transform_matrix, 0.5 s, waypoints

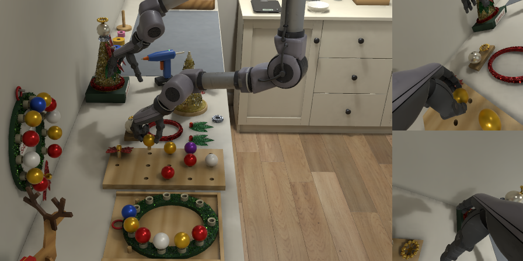R 615 95 164, 0 0 -100, 100 0 0, 96, tips 15 -12 123, 26 105 124, 5 106 125, -16 106 122, -40 102 103. L 415 308 78, 0 0 -100, -100 0 0, 32, tips 15 -23 124, 23 -71 125, 5 -70 125, -11 -40 61, -27 -38 56. Base. Camera -259 1549 935, 33 -80 -51, -92 -39 1
right matrix: 0.000 1.000 0.000 0.615 1.000 0.000 0.000 0.095 0.000 0.000 -1.000 0.164; gripper: 0.096; thumb: 0.015 -0.012 0.123; index: 0.026 0.105 0.124; middle: 0.005 0.106 0.125; ring: -0.016 0.106 0.122; little: -0.040 0.102 0.103
left matrix: -0.003 -1.000 0.003 0.415 -1.000 0.003 0.005 0.308 -0.005 -0.003 -1.000 0.078; gripper: 0.032; thumb: 0.015 -0.023 0.124; index: 0.023 -0.071 0.125; middle: 0.005 -0.070 0.125; ring: -0.011 -0.040 0.061; little: -0.027 -0.038 0.056
base: 0.000 0.000 0.000

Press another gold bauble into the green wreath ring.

left matrix: -0.125 -0.992 0.001 0.381 -0.992 0.125 -0.002 0.398 0.002 -0.002 -1.000 0.126; gripper: 0.018; thumb: 0.017 -0.046 0.117; index: 0.022 -0.058 0.122; middle: 0.005 -0.058 0.121; ring: -0.011 -0.041 0.058; little: -0.027 -0.038 0.053
